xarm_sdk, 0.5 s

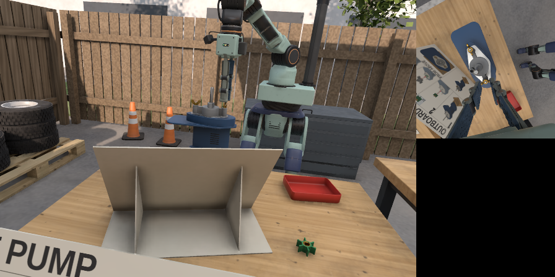R 632 -150 335, 0 0 -100, -100 3 0, 25. Base. Camera 1473 43 479, -91 -26 -33, -30 95 7
arm.set_servo_cartesian([632.3, -150.5, 334.9, 179.8, 0.1, -91.7])
arm.set_gripper_position(153)
base.move(0.0, 0.0, 0.0)

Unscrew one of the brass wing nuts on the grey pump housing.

arm.set_servo_cartesian([632.4, -150.0, 334.6, 179.8, 0.0, -160.3])
